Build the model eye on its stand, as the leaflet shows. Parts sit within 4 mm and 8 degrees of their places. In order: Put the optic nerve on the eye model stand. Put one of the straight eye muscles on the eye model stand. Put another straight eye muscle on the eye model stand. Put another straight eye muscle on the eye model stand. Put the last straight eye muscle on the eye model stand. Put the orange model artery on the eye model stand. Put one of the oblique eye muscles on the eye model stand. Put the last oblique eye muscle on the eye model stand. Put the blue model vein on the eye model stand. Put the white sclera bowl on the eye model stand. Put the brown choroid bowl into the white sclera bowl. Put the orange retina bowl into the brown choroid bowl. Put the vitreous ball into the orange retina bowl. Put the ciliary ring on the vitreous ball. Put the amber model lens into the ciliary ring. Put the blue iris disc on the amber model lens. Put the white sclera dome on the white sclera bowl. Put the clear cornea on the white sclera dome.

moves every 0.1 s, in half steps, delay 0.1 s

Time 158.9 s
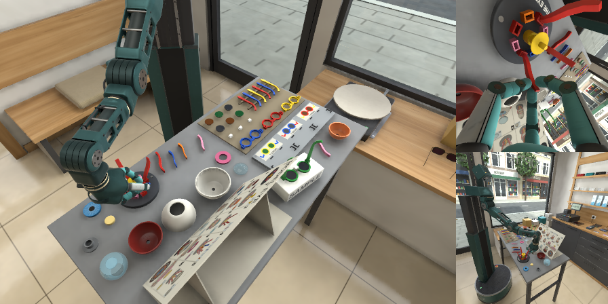C549 R438666362538577551550437560016t500485652i515509652m485509652e434605409

Rt500497500
Rt500498500
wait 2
R501490494
R501480484
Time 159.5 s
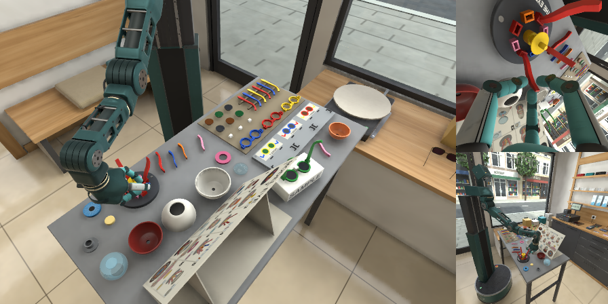C549 R439666362538577551550437560018t500483652i515509652m485509652e434604408

R504468474
R504464472500498500500
R503480484498492498500
R502500498501486496500
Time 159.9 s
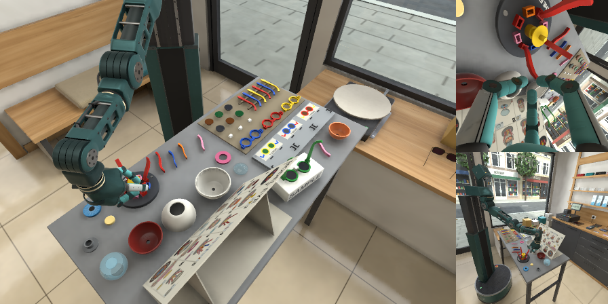C549 R439659357537577551549437560018t500483652i515509652m485509652e434593403

R501508504
hold
hold
hold
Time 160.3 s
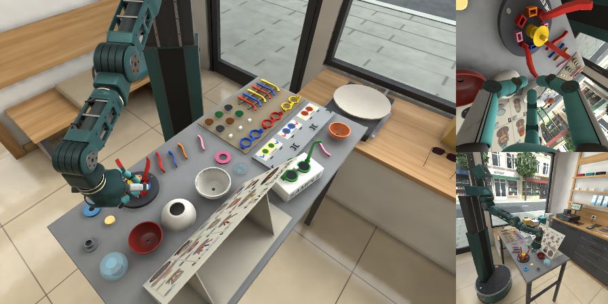C549 R439660358536576554544436562018t500483652i515509652m485509652e434590402

R500496500
R500484500e501498504
R500470502e501484504
R500454500e501474506
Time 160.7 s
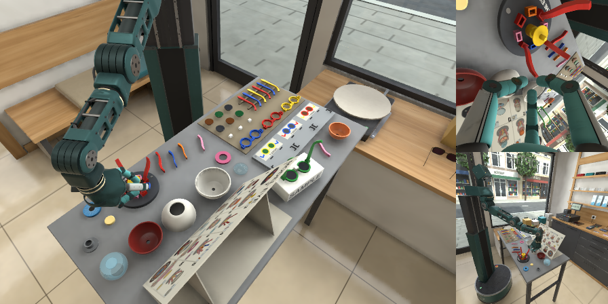C549 R439658358536577553544436562018t500483652i515509652m485509652e434589402

R500454502e501472504
R502460502e502468502
R502462502e500462502
R500460500e500458500
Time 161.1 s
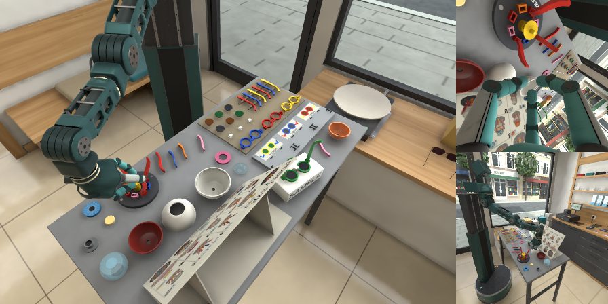C549 R439647358536577554544436562018t500483652i515509652m485509652e434582403

R500460498e500460500
R500466500e500462500
R500466500e500462500
R500466500e500464500
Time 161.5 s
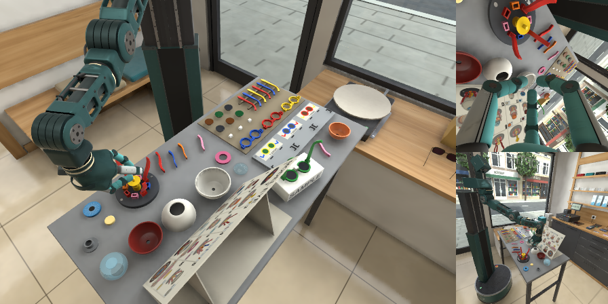C549 R439640358536577553544436562018t500483652i515509652m485509652e434574403

R500474500e500460498
Re498468498
hold
hold
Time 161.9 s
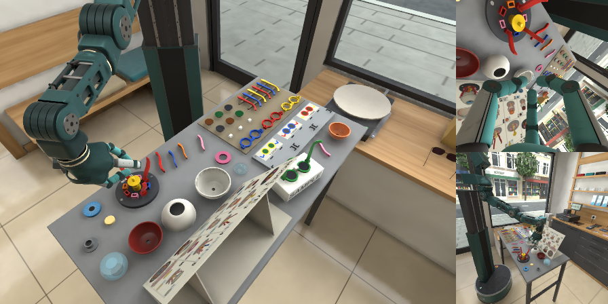C549 R439636358536576554544436562018t500483652i515509652m485509652e434568402

hold
hold
R510518512499488506500
R521542525499476512500
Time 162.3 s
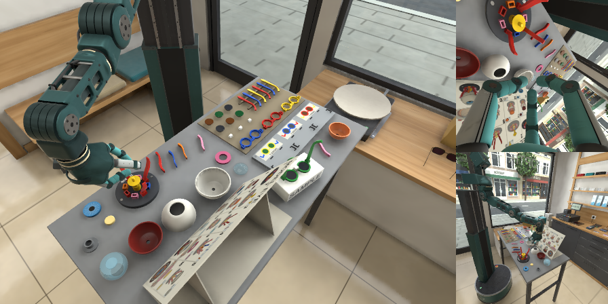C549 R440639359530578555542437565018t500483652i515509652m485509652e435571403

R538570541506464520500
R548584551511454527500
R556592563510448537500
R557592570506450546500
